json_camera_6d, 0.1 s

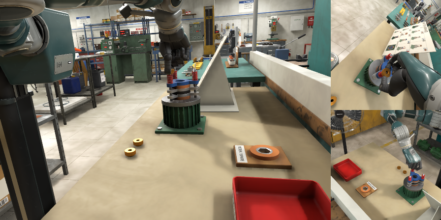R 16 -100 682, 7 96 27, 19 -28 94, 12, tips 18 28 106, 18 65 108, 6 45 63, -10 43 56, -22 42 51. Base. Camera 264, -7 -96 -28
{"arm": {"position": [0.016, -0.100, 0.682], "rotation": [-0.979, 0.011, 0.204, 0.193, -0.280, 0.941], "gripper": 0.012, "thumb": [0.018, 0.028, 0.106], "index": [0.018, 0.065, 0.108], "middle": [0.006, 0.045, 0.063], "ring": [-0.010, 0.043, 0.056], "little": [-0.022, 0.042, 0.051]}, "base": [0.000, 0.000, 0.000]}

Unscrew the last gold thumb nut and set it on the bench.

{"arm": {"position": [0.015, -0.099, 0.684], "rotation": [-0.960, 0.129, -0.250, -0.275, -0.250, 0.928], "gripper": 0.000, "thumb": [0.017, 0.032, 0.104], "index": [0.019, 0.059, 0.106], "middle": [0.006, 0.044, 0.063], "ring": [-0.010, 0.043, 0.056], "little": [-0.021, 0.041, 0.051]}, "base": [0.000, 0.000, 0.000]}
